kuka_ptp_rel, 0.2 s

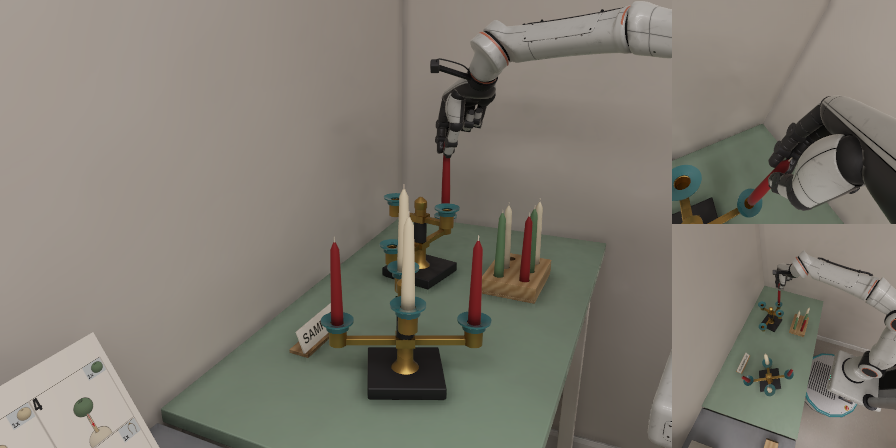R joints 14 15 82 -41 54 40, 728 -224 288, 17 3 -98, 59 -80 8, 5, tips 22 52 176, 34 77 178, 9 79 178, -15 61 79, -31 59 72. Torso joints 368. Base. Camera 112 1088 627, 55 -76 -34, -82 -58 -3

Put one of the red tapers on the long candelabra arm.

PTP_REL {A1 0.04, A2 -0.22, A3 0.73, A4 -0.02, A5 -0.56, A6 0.43}
GRIP(0.0)
